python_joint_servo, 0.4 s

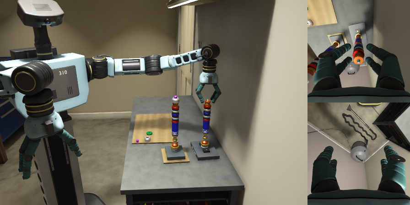R joints 108 36 -96 82 -76 97 136, 530 -172 313, 0 0 -100, 0 100 0, 112, tips 19 -66 131, 19 66 131, -19 66 131, -19 -66 131. L joints 82 61 -57 53 -110 108 30, 507 554 282, 1 0 -100, 74 67 1, 33, tips 19 25 131, 19 -25 131, -19 -25 131, -19 25 131. Torso joints 693. Base. Camera 1081 -300 658, -70 62 -36, 67 74 -2
right.servo_j([1.880, 0.620, -1.667, 1.427, -1.334, 1.689, 2.380])
right.gripper.move(0.112)
right.move_thumb(0.019, -0.066, 0.131)
right.move_index(0.019, 0.066, 0.131)
right.move_middle(-0.019, 0.066, 0.131)
right.move_ring(-0.019, -0.066, 0.131)
left.servo_j([1.440, 1.069, -0.993, 0.929, -1.914, 1.887, 0.517])
left.gripper.move(0.033)
left.move_thumb(0.019, 0.025, 0.131)
left.move_index(0.019, -0.025, 0.131)
left.move_middle(-0.019, -0.025, 0.131)
left.move_ring(-0.019, 0.025, 0.131)
torso.move(0.693)
base.move(0.000, 0.000, 0.000)

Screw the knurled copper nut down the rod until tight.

left.servo_j([1.362, 1.102, -0.916, 1.059, -1.900, 1.915, 1.628])
left.gripper.move(0.034)
